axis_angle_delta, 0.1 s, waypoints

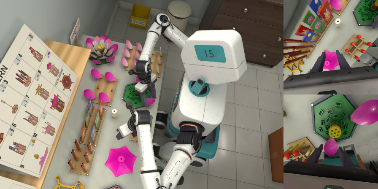R 268 -13 56, -34 15 -93, -42 -91 1, 66. L 346 260 148, 24 0 -97, -63 -76 -16, 46. Base. Camera 286 651 1265, 3 -49 -87, -96 -27 12

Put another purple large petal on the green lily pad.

right position: 0.4 -0.1 2.0; rotation: 0.35 0.01 -0.94 0.8; gripper: 6.2
left position: 0.0 0.0 0.1; rotation: -0.85 0.10 -0.51 0.4
base: 0.1 0.0 0.0
